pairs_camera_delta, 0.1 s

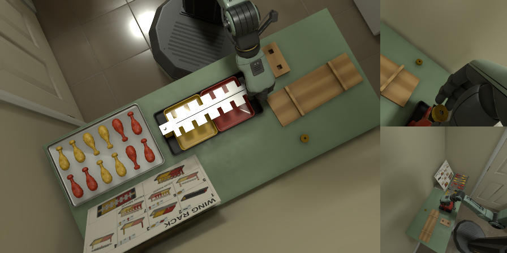R 202 -137 1034, 1 11 99, 45 89 -11, 31, tips 19 31 149, 31 81 151, 8 81 150, -14 50 76. Base. Camera 2028, -1 -12 -99

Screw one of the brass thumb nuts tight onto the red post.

position x=+0 y=+1 z=+0 rotation rx=-0.2 ry=-1.5 rz=-15.6 grip=+1 thumb thumb_x=-1 thumb_y=+0 thumb_z=+0 index index_x=+0 index_y=+0 index_z=+0 middle middle_x=+0 middle_y=+0 middle_z=+0 ring ring_x=+0 ring_y=-1 ring_z=+3 | base forward=+0 left=+0 turn_left=+0.0
